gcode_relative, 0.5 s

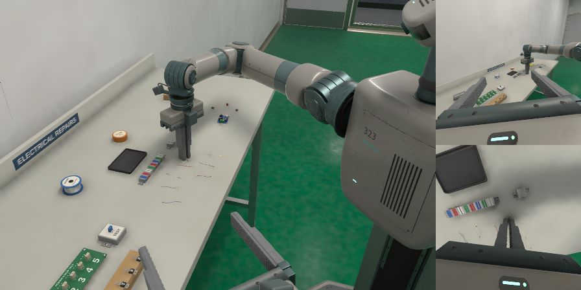R 378 -494 12, 0 0 -100, -93 -36 0, 7. L 583 48 259, -3 -99 -10, -100 3 5, 128. Camera 726 395 657, -39 -75 -54, -89 46 0

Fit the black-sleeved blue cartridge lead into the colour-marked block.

T1 G91 G1 X-0.2 Y1.0 Z-0.1 A0.1 B0.1 C0.0 S6.2
